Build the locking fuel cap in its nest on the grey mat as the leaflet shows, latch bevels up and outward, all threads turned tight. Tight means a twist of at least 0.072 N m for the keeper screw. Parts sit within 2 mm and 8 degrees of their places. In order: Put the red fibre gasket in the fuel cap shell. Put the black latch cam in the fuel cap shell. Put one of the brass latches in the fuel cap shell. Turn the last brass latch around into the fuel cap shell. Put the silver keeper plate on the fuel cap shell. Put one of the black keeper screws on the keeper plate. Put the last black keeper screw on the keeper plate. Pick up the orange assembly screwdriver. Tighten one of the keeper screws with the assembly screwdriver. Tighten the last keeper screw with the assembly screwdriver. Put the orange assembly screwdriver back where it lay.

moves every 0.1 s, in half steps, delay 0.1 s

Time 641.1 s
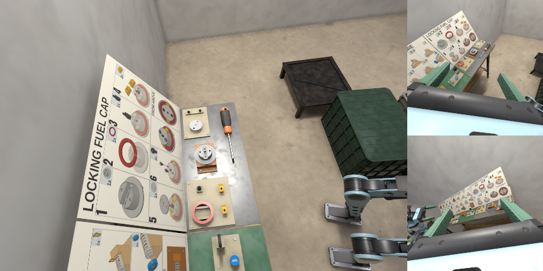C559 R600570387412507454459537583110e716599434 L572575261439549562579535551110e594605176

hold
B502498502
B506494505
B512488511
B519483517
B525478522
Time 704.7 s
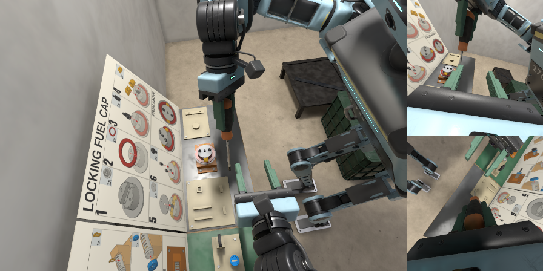C559 R509609326505591460440471426029e528582419 L523618305489526596599500511054e586635210

R468494512542576485500
R469504510538574490500
R473512508534564496500
R478516507526550501500
R488510504513528502500
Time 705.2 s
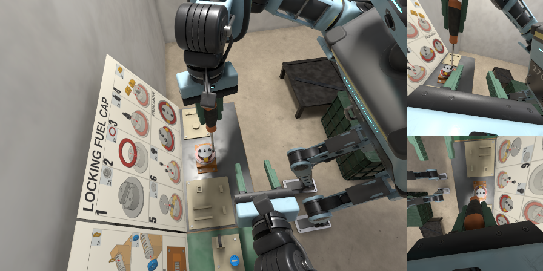C559 R500608329501600496402500481029e531570400 L523618305489526596599500511054e586635210

hold
R500500500500500500500
hold
R500500500500492500500
R499500504500456500500
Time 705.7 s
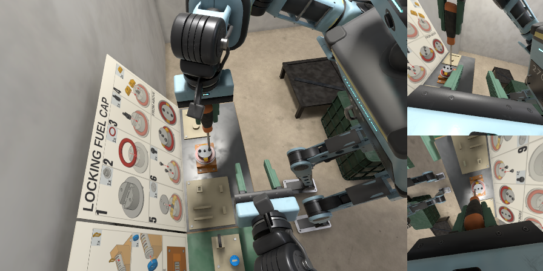C559 R499609329500600500401500488029e531570399 L523618305489526596599500511054e586635210

R496502509500416500500
R496504507500396500500e493512503
R496506499501394498500e497512498
R498504496500392500500
R498504496500394500500
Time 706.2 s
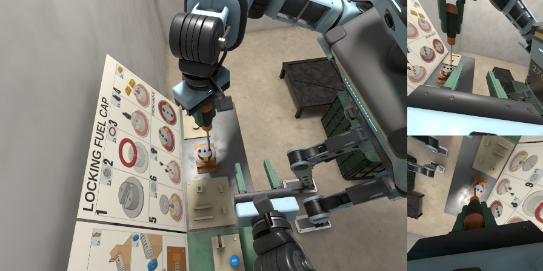C559 R498610331500600500433500426029e530572399 L523618305489526596599500511054e586635210

R499502497500392500500
R499504497500392500500
R501504496500394500500
R501504496500402500500
R501510498500438500500
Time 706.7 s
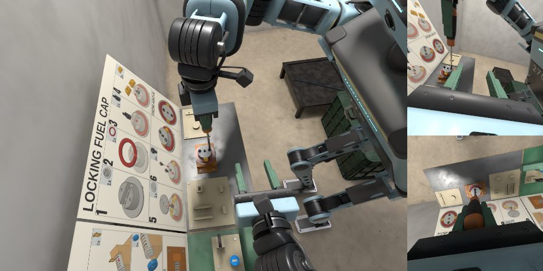C559 R498611329500600500527500404029e528577398 L523618305489526596599500511054e586635210

R500514500502484501500
R501510503500542500500e501494506
R499508504501586498500e504490508
R499508504501608498500e504492508
R499508504501612498500e502492504
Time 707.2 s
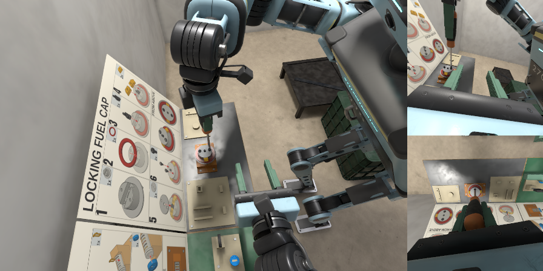C559 R498612330500600500513500401029e528576399 L523618305489526596599500511054e586635210

R501506503500612500500e504488505
R502506504500612500500
R502506504500612500500
R501506503500612500500
R502506501500612500500
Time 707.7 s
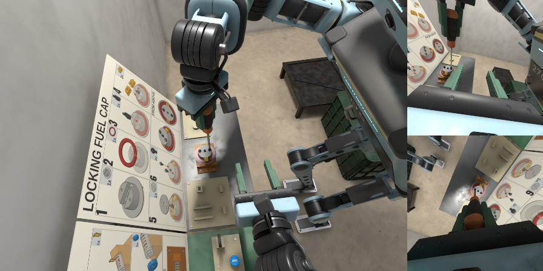C559 R499612331500600500422500438029e529573400 L523618305489526596599500511054e586635210

R502506501500612500500
R503506499500612500500e508482503
R503506499500612500500
R503506499500612500500
R503506499500610500500
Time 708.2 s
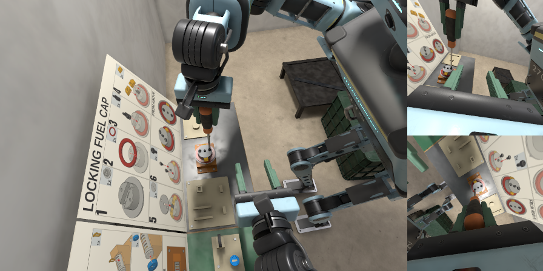C559 R499612331500600500403500526029e531570400 L523618305489526596599500511054e586635210

R502506497500612500500
R502506497500612500500e511478495
R501506496500610500500
R501506496500612500500
R501506496501612498500
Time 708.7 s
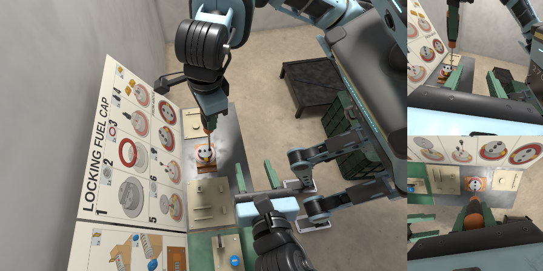C559 R500613330500600500471500596029e533565400 L523618305489526596599500511054e586635210

R498506496501612498500
R498506496501612498500e513478487
R498506496500612500500
R498506496500612500500
R497504498501602498500
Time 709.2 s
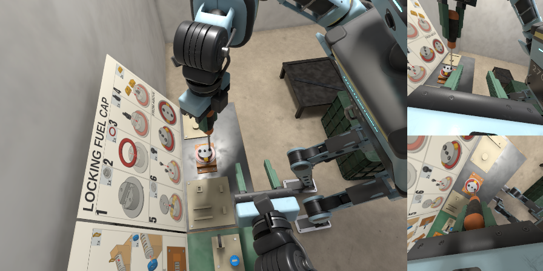C559 R500613329500600500574500567029e537558397 L523618305489526596599500511054e586635210

R498498499501552498500
R502494501500502500500e492510504
R502492501500488500500e490514508
hold
hold
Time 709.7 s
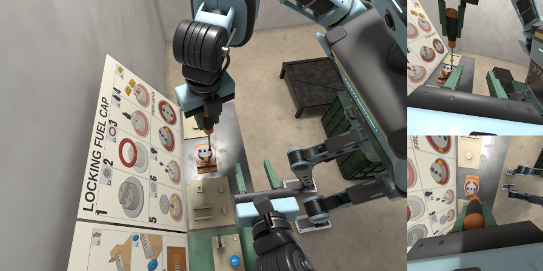C559 R500612329500600500590500544029e537559397 L523618305489526596599500511054e586635210

hold
R502500501500456500500
R501500503500410500500
R502500504500394500500
R503500502500396500500
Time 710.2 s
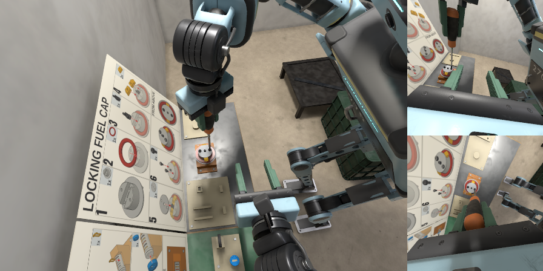C559 R500612329500600500563500577029e535562398 L523618305489526596599500511054e586635210

R502498504500394500500
R499500504500394500500
R499500504500392500500e493514507
R499500504500394500500
R498500503500394500500
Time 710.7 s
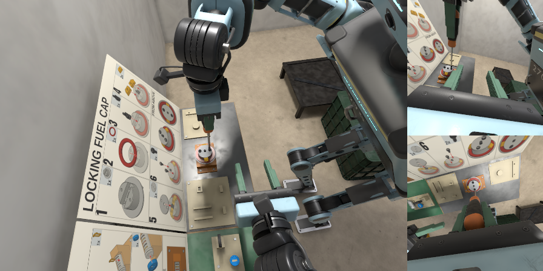C559 R500612330500600500470500595029e532567400 L523618305489526596599500511054e586635210

R498502503500392500500
R496500502500392500500
R496500502500394500500
R497498501500394500500
R497500501500394500500e497508498
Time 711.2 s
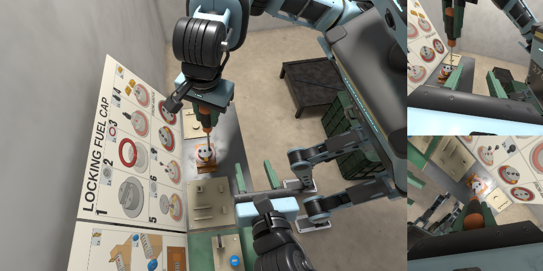C559 R499612331500600500406500535029e530571400 L523618305489526596599500511054e586635210

R496500499500392500500
R497500498500394500500
R497500498500394500500
R497500498500392500500
R498500499500394500500
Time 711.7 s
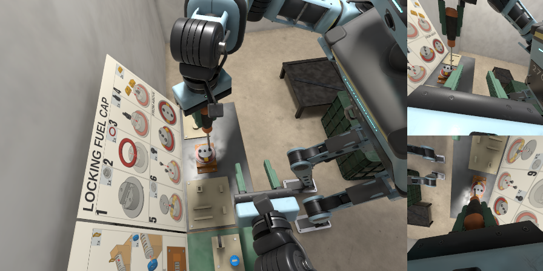C559 R498612330500600500426500433029e529575399 L523618305489526596599500511054e586635210

R499500497500392500500
R498500496500392500500
R501500496500394500500e503488495
R501500496500394500500
R502498497500400500500
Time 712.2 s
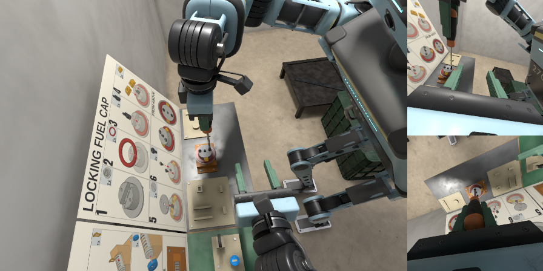C559 R498612330500600500517500401029e528576398 L523618305489526596599500511054e586635210

R501508498500438500500
R500512500500478500500
hold
R500508500
hold
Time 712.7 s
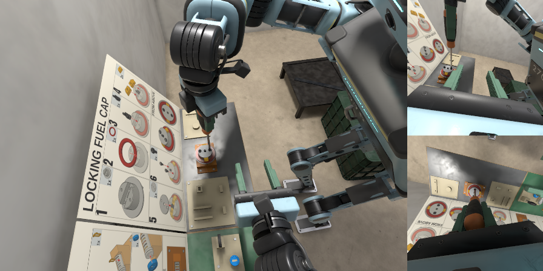C559 R498612329500600500552500415029e528577398 L523618305489526596599500511054e586635210

hold
R499506502500546500500e502492504
R501506503500592500500
R499506504500610500500
R499506504501612498500
R501506503501612498500
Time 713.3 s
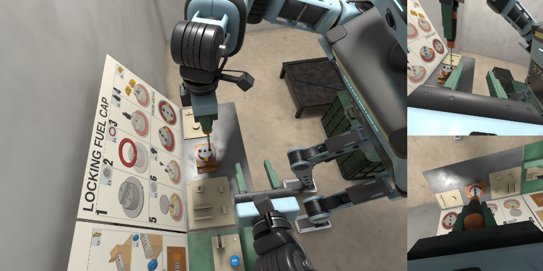C559 R498612330500600500492500400029e529575399 L523618305489526596599500511054e586635210

R501506503500612500500e506486506
R502506504500612500500
R502506504500612500500
R502506501500612500500
R503506499500610500500e507482500
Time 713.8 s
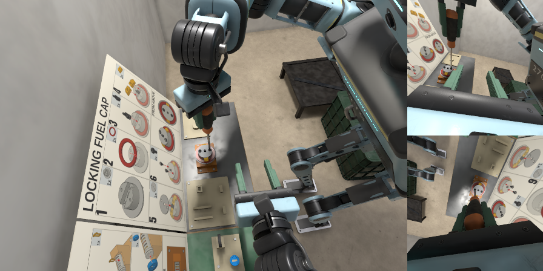C559 R499613331500600500416500447029e530572400 L523618305489526596599500511054e586635210

R503506499500612500500
R503506499500612500500
R503506499500612500500
R503506499500606500500e510480500
R501506498500582500500
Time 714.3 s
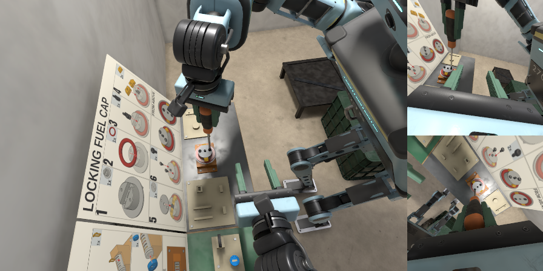C559 R500613331500600500415500552029e532566401 L523618305489526596599500511054e586635210

R501506498500556500500
R499506497500542500500
R499506497500538500500
R499506497500538500500
R500506500500538500500
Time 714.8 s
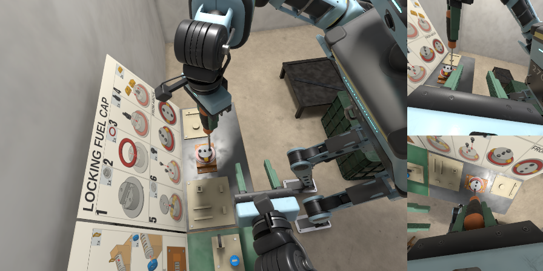C559 R500613330500600500445500584029e533565400 L523618305489526596599500511054e586635210

R500506500500538500500
R498506499500538500500
R499506497500538500500
R499506497500538500500
R499506497500538500500
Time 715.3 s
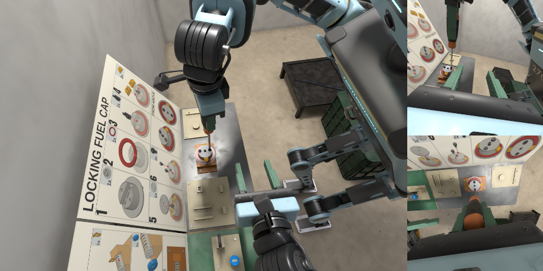C559 R500613330500600500480500598029e534563400 L523618305489526596599500511054e586635210

R499506497500544500500
R499506497500568500500e510482492
R499506497500594500500
R498506496500608500500
R498506496501612498500
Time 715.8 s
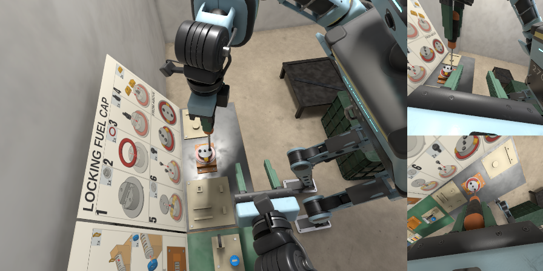C559 R500613329500600500541500591029e537558398 L523618305489526596599500511054e586635210

R497506498501612498500
R497504498501604498500
R498498499500554500500
R500494500500494500500e491512506
R502492501500444500500e475534515
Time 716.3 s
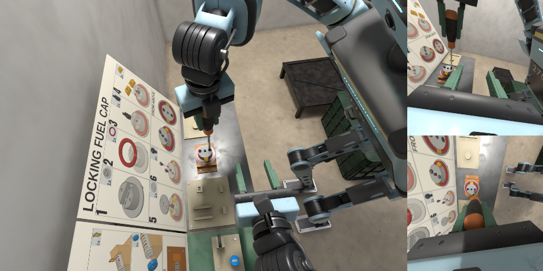C559 R499613329500600500592500539029e539556395 L523618305489526596599500511054e586635210

R502496504500412500500
R502500504500398500500
R502500504500392500500
R501500503500394500500
R499500504500398500500
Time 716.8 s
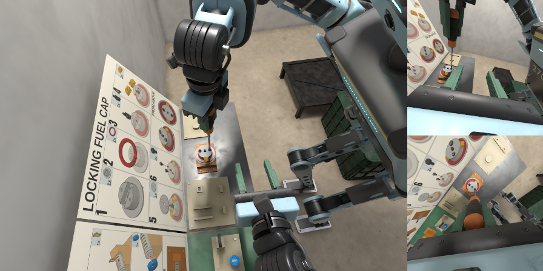C559 R500612330500600500528500596029e534564399 L523618305489526596599500511054e586635210

R501500503500424500500
R502500501500450500500
R500498500500462500500
R499500502500464500500
R499500502500466500500
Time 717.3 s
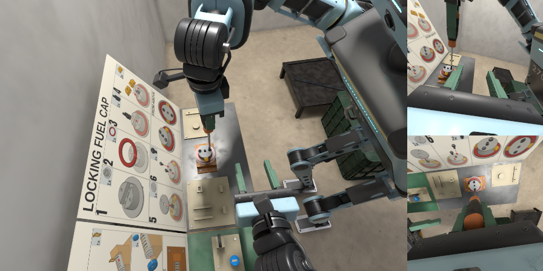C559 R500612330501600500470500596029e532567400 L523618305489526596599500511054e586635210

R499500502500466500500
R499500502500466500500
R500500500500466500500
R500500500500466500500
R499500502500466500500
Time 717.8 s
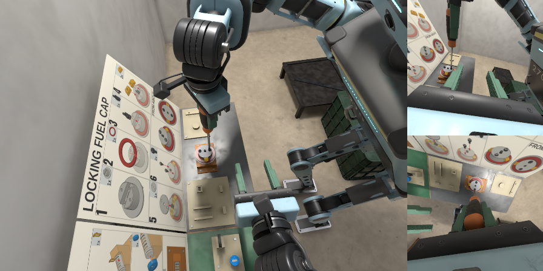C559 R500612330501600500444500583029e531569400 L523618305489526596599500511054e586635210

R499500502500466500500e501500503
R499500502500462500500e503494502
R499498502500438500500
R499498502500412500500
R496500502500398500500e494512498
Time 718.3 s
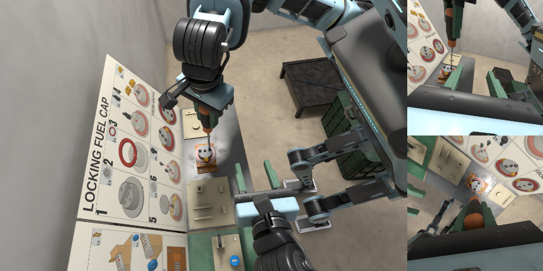C559 R500612331501600500411500546029e531570400 L523618305489526596599500511054e586635210

R496500499500392500500
R496500499500392500500
R497500498500394500500
R497500498500394500500
R497500498500394500500
